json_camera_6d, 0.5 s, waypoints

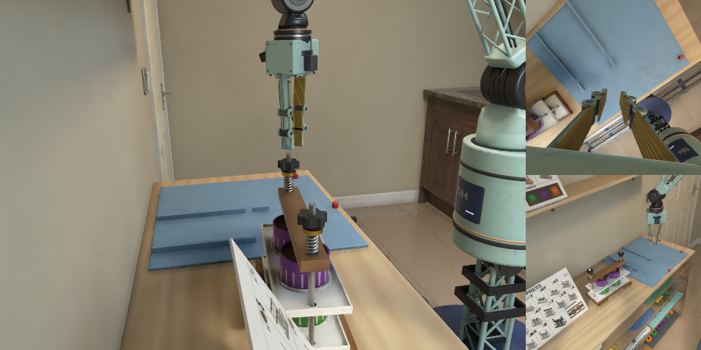R 76 -93 1099, 2 95 31, 58 -27 77, 34. Camera 486, -3 -95 -32
{"arm": {"position": [0.076, -0.093, 1.099], "rotation": [-0.817, -0.159, 0.555, 0.577, -0.266, 0.773], "gripper": 0.034}}

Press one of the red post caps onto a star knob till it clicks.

{"arm": {"position": [0.096, -0.077, 1.299], "rotation": [-0.817, -0.169, 0.552, 0.577, -0.280, 0.767], "gripper": 0.034}}
